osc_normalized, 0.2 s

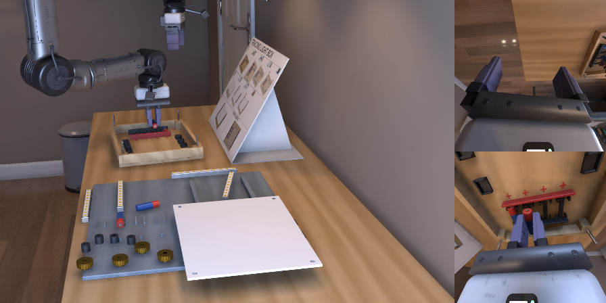R 204 80 54, 0 0 -100, -94 -34 0, 13. L 223 405 230, 0 0 -100, 0 -100 0, 94. Base. Camera 595 -1625 521, -10 95 -31, 100 9 -3

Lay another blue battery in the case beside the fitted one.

[0.000, 0.001, -0.032, 0.000, 0.000, 0.000, 1.00, 0.000, 0.000, 0.000, 0.000, 0.000, 0.000, -1.00, 0.000, 0.000, 0.000]
